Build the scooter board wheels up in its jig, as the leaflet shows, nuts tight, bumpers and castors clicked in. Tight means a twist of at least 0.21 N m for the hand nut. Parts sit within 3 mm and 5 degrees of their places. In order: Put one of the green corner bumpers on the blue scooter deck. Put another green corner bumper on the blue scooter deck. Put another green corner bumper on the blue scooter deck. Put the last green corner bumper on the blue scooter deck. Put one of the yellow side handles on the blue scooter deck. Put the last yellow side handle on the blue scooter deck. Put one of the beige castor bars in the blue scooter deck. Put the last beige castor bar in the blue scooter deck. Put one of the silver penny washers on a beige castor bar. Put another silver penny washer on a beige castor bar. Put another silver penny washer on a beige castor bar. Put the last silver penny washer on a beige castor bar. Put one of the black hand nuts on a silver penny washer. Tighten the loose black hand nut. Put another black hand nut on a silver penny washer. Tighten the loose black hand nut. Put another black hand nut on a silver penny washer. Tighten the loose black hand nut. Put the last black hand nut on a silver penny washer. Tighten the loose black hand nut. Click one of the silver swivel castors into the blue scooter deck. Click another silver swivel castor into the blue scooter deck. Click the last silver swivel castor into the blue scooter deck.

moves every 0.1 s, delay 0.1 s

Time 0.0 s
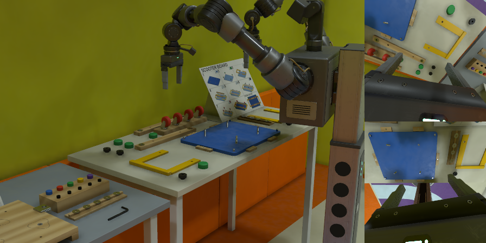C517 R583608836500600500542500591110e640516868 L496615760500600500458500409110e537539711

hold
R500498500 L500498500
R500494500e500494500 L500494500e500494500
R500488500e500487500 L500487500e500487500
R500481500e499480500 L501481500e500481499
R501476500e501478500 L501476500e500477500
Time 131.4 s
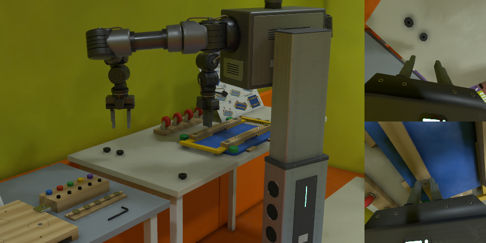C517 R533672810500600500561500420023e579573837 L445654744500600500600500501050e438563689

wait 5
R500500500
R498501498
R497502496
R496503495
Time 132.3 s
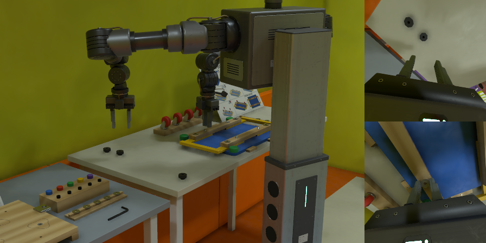C517 R533672810500600500561500420023e578573837 L445654744500600500600500501050e438563688

R496502496
R496502496
R496503496
R498504497
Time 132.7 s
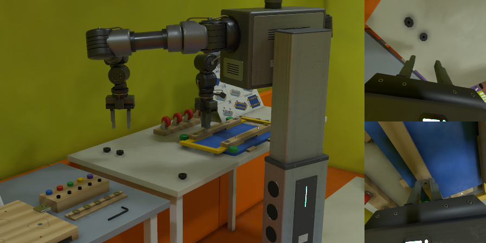C517 R531674808500600500561500420023e576574835 L445654744500600500600500501050e438563688

R499505499
R500506500
R501507500
R501505500
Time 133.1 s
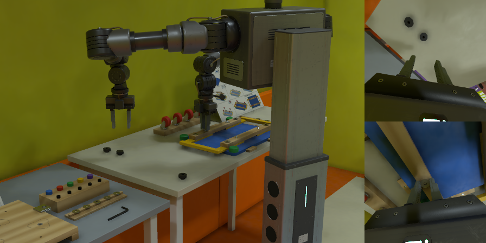C517 R531676808500600500561500420023e576576834 L445654744500600500600500501050e438563688

hold
hold
hold
R500500500500500499521
hold
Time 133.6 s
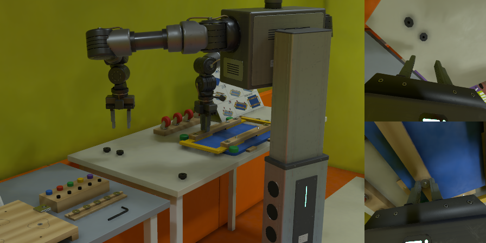C517 R531677808500600500561500420027e576576834 L445654744500600500600500501050e438563688

hold
hold
R500495500
R501486501
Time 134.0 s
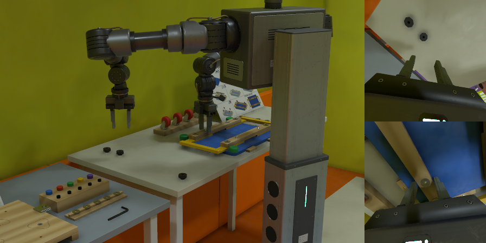C517 R531676808501600500561500420044e576576834 L445654744500600500600500501050e438563688

R508479507500504501500
R522477516500509500500e520481522
R537480528500515500500
R548485537500521500500
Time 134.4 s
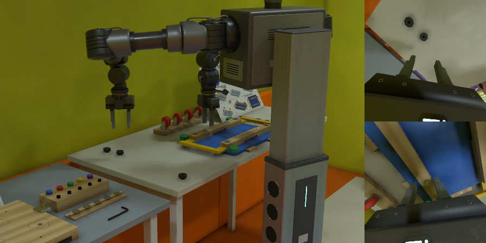C517 R536669812500600500554500416044e579571838 L445655744500600500600500501050e438563688

R554490542499526500500
R556493543499529500500
R555495543500531500500
R555496542500533499500
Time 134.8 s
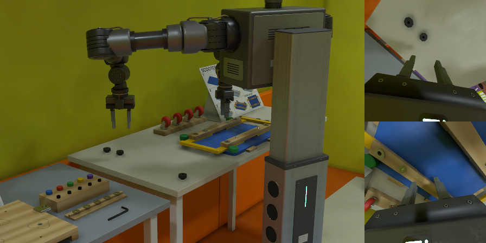C517 R556665829500600500521500402044e601568853 L445654744500600500600500501050e438563689

R555497542500533499500
R555498542500533500500e564495514
R556499543500532500500e562495509
R556500543500530500500e561494505
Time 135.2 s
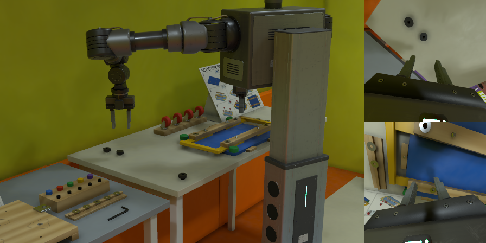C517 R581663848500600500470500405044e632566863 L445654744500600500600500501050e438563688

R554502542500526500500
R552504540500522500500
R547506536500516500500
R541510531500510499500
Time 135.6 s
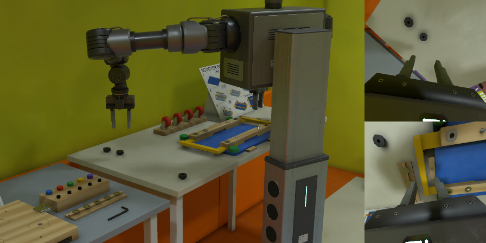C517 R601665864500600500442500419044e654565862 L445654744500600500600500501050e438563688

R530512523
R519514515
R509512507501500500500
R503509503
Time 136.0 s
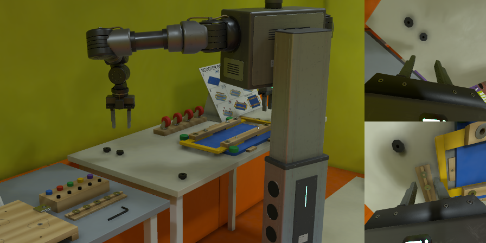C517 R610670871500600500439500421044e660568861 L445654744500600500600500501050e438563688

R501504501
hold
hold
hold
R500512500
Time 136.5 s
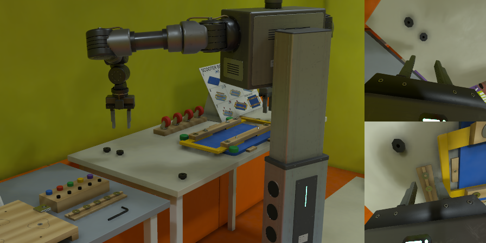C517 R610671872500600500439500421044e660568861 L445654744500600500600500501050e438563688

R500524501
R500529501
R500524501
R500517500
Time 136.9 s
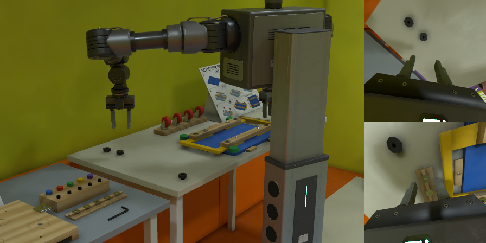C517 R610680872500600500439500421044e657574861 L445654744500600500600500501050e438563688

R500511500
R500505500
hold
hold
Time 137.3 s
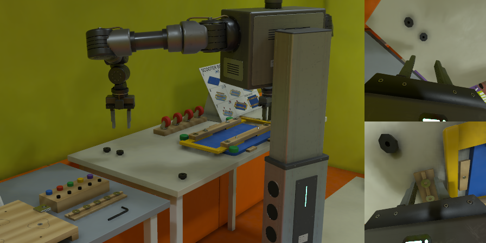C517 R610684872500600500439500421044e657576860 L445654744500600500600500501050e438563688

R500500500500500500472
hold
hold
hold
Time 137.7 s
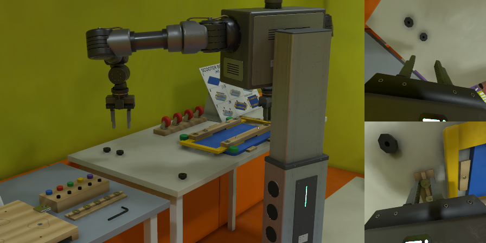C517 R610684872500600500439500421023e656576860 L445654744500600500600500501050e438563688

R500498500
R500490500500499500500
R500480498500496500492
R496471487500487500500e504479503
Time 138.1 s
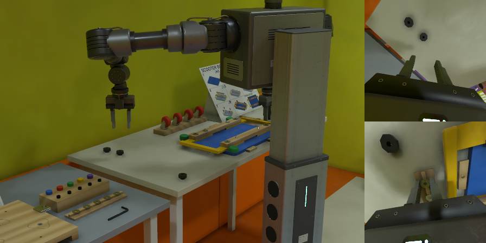C517 R610680872500600500441500420023e658574861 L445654744500600500600500501050e438563688

R491467474500477500500
R487470458499465500500
R483477447499456500500
R481485441499451499500
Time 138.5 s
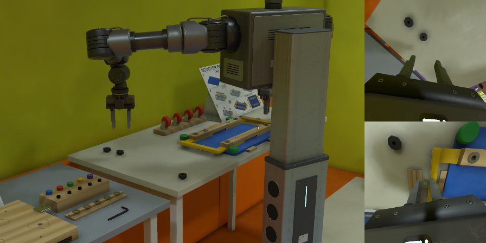C517 R605669857500600500480500402023e657567862 L445654744500600500600500501050e438563688

R480490439500450499500
R480494440500452500500e459500503
R482498441499457500500e455502502
R484504448499468500500e455509499 L500500500
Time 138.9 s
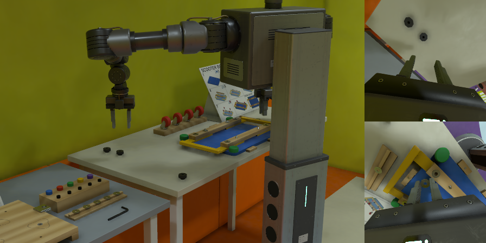C517 R598666833500600501544501410021e642566863 L445654744500600500600500501050e438563689

R487510457499479500500
R490514472500490500500
R495515484
R499512494499500500500
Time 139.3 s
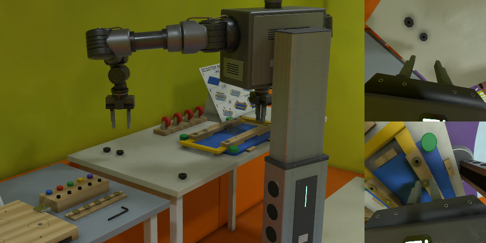C517 R594671821500600501561500420022e629573861 L445654744500600500600500501050e438563689

R500507498
hold
hold
R500500500
hold
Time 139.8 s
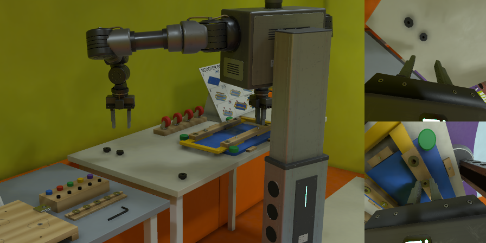C517 R594672820500600499561499420022e630574861 L445654744500600500600500501050e438563689

hold
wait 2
R499500499
R498501497
R496502496
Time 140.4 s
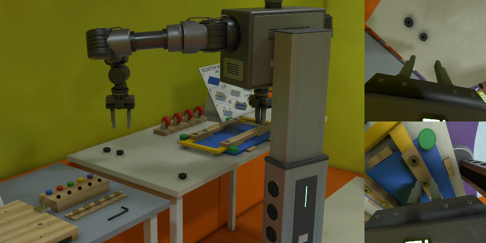C517 R594673820500600499560499420022e629575861 L445654744500600500600500501050e438563689

R496502496501500500500
R496502496
R496502495
R497503496
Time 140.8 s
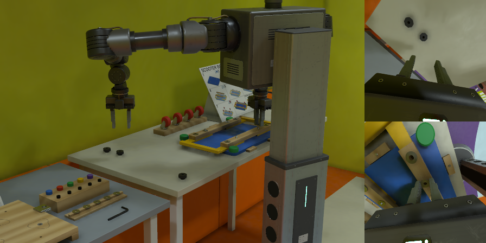C517 R592673818500600500560500420022e626576860 L445654744500600500600500501050e438563689

R498504498
R500505500
R500506500
R501506500
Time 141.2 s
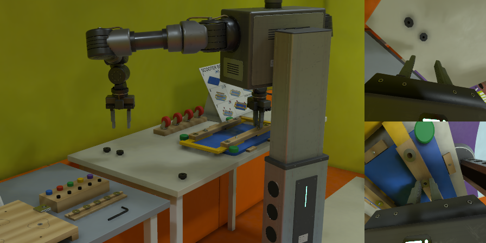C517 R592675817500600500560500420022e625578860 L445654744500600500600500501050e438563689

R500505500
hold
hold
hold
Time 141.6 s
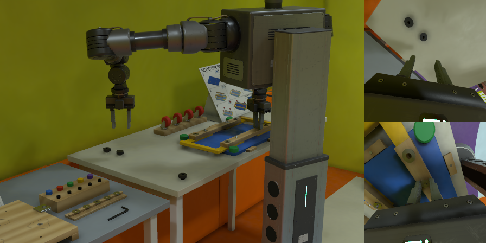C517 R592677817500600500560500420022e626579859 L445654744500600500600500501050e438563689

R501500500500500500523
hold
hold
hold
R500500500
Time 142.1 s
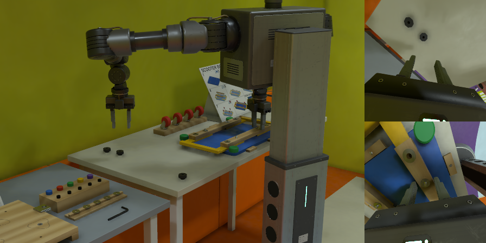C517 R592677817500600500560500420044e626579859 L445654744500600500600500501050e438563689

hold
R500497500
R500489500
R500480504500503500500
R502472515500510500500
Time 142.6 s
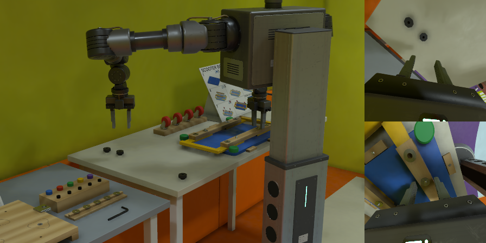C517 R592673818500600500560500420045e626575860 L445654744500600500600500501050e438563689

R504472529500520500500
R507478545500530500500
R509486556500537500500
R510492561500541500500e538485502
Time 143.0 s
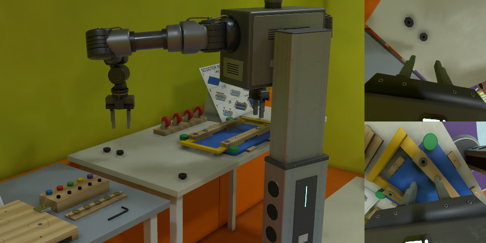C517 R594664834500600500527500404045e638566863 L445654744500600500600500501050e438563689

R509495562500544500500e531489500
R509498561500544500500e524494499
R509500561500542500500e518497499
R509504559501537500500
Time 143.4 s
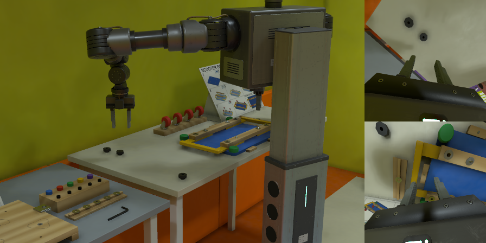C517 R597663858501600499467499406045e649563863 L445655744500600500600500501050e438563689

R508507554501530500500
R507512545501520500500
R505515534501511500500
R503516520
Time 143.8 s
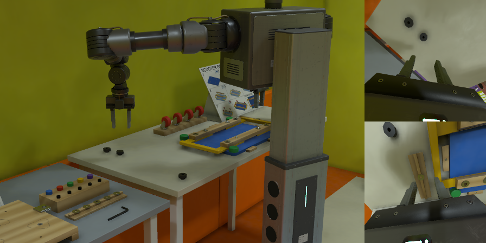C517 R599667877500600500439500421045e649566863 L445654744500600500600500501050e438563689

R501514509
R500510503
R500505501
hold
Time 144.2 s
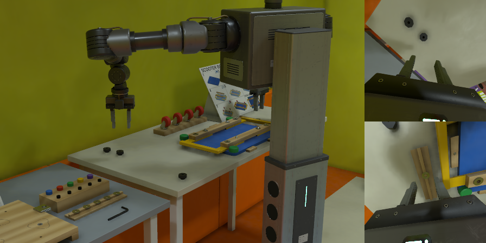C517 R600671880500600500439500421045e648568863 L445654744500600500600500501050e438563689

hold
R499512500
R499524500
R499529500500499500500
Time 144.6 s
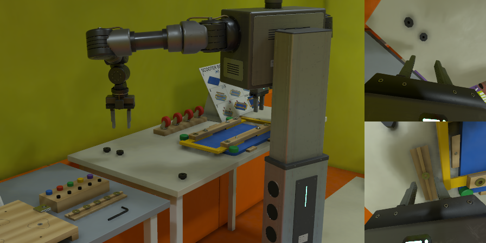C517 R599674880500600500439500421045e647569863 L445654744500600500600500501050e438563689

R500525501 L500500500
R500518500
R500511500
hold
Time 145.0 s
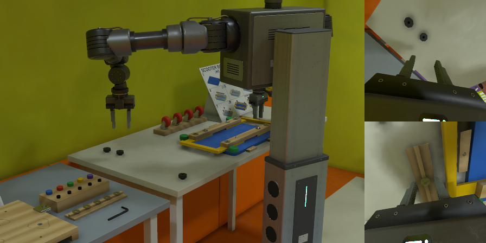C517 R599683880500600500440500420045e644576862 L445654744500600500600500501050e438563688

R500501500
hold
hold
R501500500500500500471
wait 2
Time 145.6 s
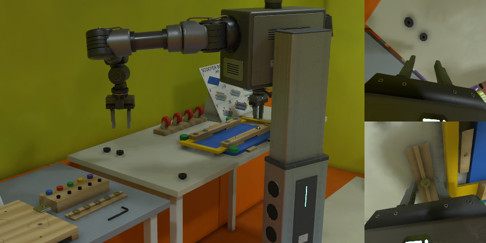C517 R599684880500600500440500420045e644577861 L445654744500600500600500501050e438563688

hold
hold
hold
R500495500
R499486499500499500500
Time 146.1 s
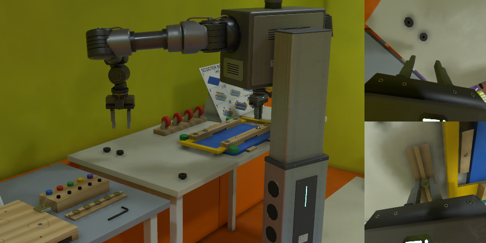C517 R599684880500600500440500420022e644576862 L445654744500600500600500501050e438563688

R497475492500495500504
R493468480500489500500
R487468464500482500500
R481474449499475500500e492480503
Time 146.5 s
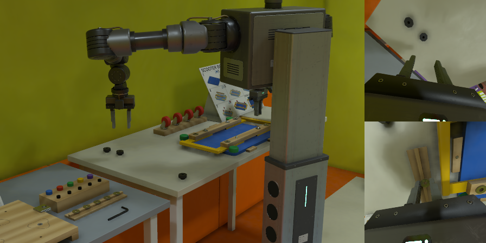C517 R597674875500600501448501415022e647569863 L445654744500600500600500501050e438563689

R477482439499469500500
R475487435499465499500
R475491433499462499500
R475494433499461500500
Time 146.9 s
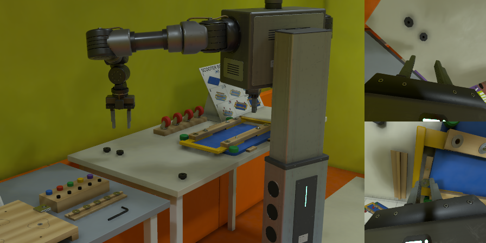C517 R589666851500600501488501401022e637565863 L445654744500600500600500501050e438563688

R476496433499460500500
R476497433500460500500
R475498433500462500500
R475499434499465500500e434506479
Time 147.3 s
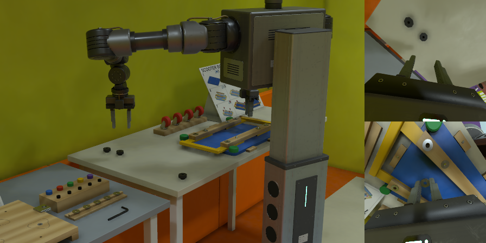C517 R580665824500600501542501409022e616567859 L445654744500600500600500501050e438563688

R475501435499469500500
R476503437500473500500
R479507442500481500500
R482510451500489500500
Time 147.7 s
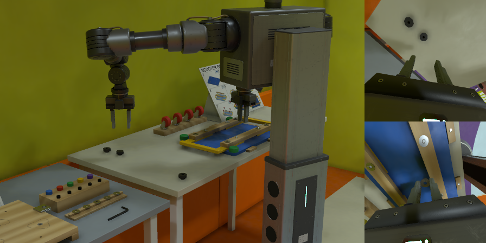C517 R571665799500600500575500434022e591571847 L445655744500600500600500501050e438563689

R487512464
R492514478500499500500
R497512489
R499509496
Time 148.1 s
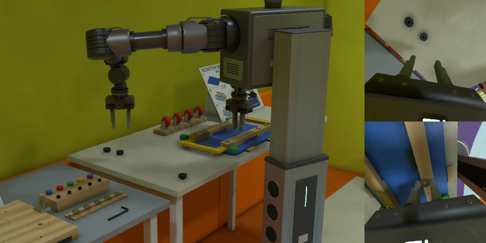C517 R566671786500600500579500439022e581577838 L445655744500600500600500501050e438563689

R500505499
R500502500
hold
hold
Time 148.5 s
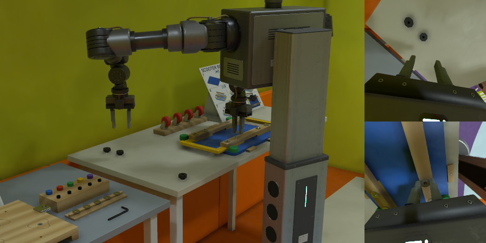C517 R566672785500600500579500439022e581579838 L445654744500600500600500501050e438563689

hold
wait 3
R500500499
R498501497
R497501495
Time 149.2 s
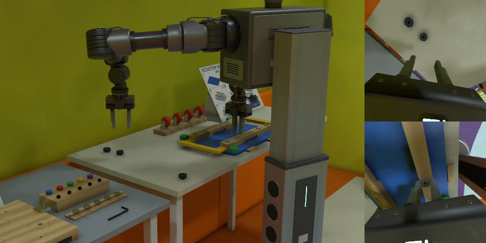C517 R566672785500600500579500439022e581579838 L445654744500600500600500501050e438563689

R497501494
R498501494
R498502495
R498503496
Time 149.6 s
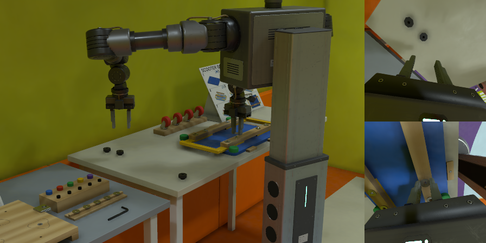C517 R565673782500600500579500439022e579580836 L445654744500600500600500501050e438563689

R498504497
R499505498
R500506499
R501507500
